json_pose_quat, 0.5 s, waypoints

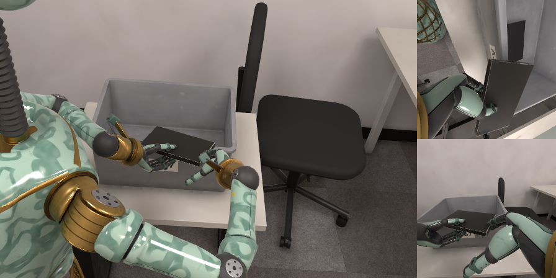R 410 -80 234, -30 66 -69, 92 39 -3, 81, tips 13 -10 103, 18 89 104, 3 90 105. L 417 21 210, 98 -21 -4, 5 2 100, 9, tips 13 -28 104, 17 -50 105, 4 -49 105. Camera -133 -598 991, 55 50 -66, 72 -69 7
{"right": {"position": [0.410, -0.080, 0.234], "rotation": [0.337, -0.513, -0.762, -0.206], "gripper": 0.081, "thumb": [0.013, -0.010, 0.103], "index": [0.018, 0.089, 0.104], "middle": [0.003, 0.090, 0.105]}, "left": {"position": [0.417, 0.021, 0.210], "rotation": [0.546, 0.552, 0.463, 0.427], "gripper": 0.009, "thumb": [0.013, -0.028, 0.104], "index": [0.017, -0.050, 0.105], "middle": [0.004, -0.049, 0.105]}}

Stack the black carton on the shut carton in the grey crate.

{"right": {"position": [0.405, -0.077, 0.232], "rotation": [0.343, -0.524, -0.747, -0.221]}, "left": {"gripper": 0.000, "thumb": [0.011, -0.040, 0.100], "index": [0.017, -0.042, 0.102], "middle": [0.004, -0.044, 0.103]}}
